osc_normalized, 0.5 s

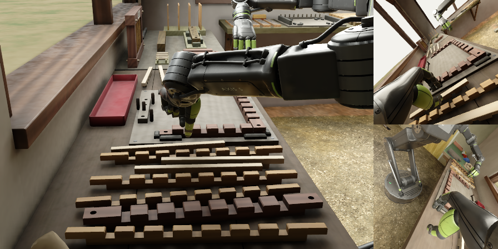R 440 -385 84, 0 0 -100, -35 94 0, 43, tips 15 18 124, 24 75 125, 7 76 125, -10 40 66, -21 39 59. L 464 245 64, 11 -29 -95, -38 87 -31, 18, tips 15 -30 124, 23 -63 125, 6 -63 125, -10 -40 66, -22 -39 60. Base. Camera 220 1016 378, 28 -89 -36, -95 -30 -1

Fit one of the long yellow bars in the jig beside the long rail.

[0.000, 0.000, 0.000, 0.000, 0.000, 0.000, 0.11, 0.000, 0.000, 0.000, 0.000, 0.000, 0.000, 0.000, 0.000, 0.000, 0.000, 0.000, 0.000, 0.000, 0.000, 0.000, -0.014, 0.106, -0.132, -0.015, -0.012, 0.003, 0.63, 0.000, 0.000, 0.000, 0.000, 0.000, 0.000, 0.000, 0.000, 0.000, 0.000, 0.000, 0.000, 0.000, 0.000, 0.000, 0.000, 0.000, 0.000]
